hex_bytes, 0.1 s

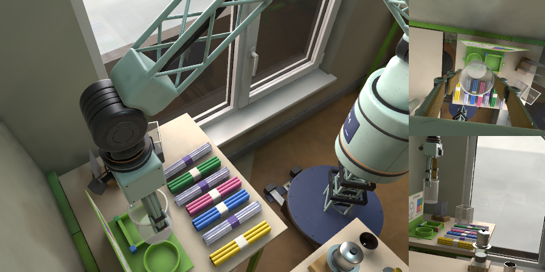R -143 698 328, 1 100 1, -56 -1 83, 95. Base. Camera 1802, -1 79 62, 100 1 0

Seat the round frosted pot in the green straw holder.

82D7B7925800800800814800800800
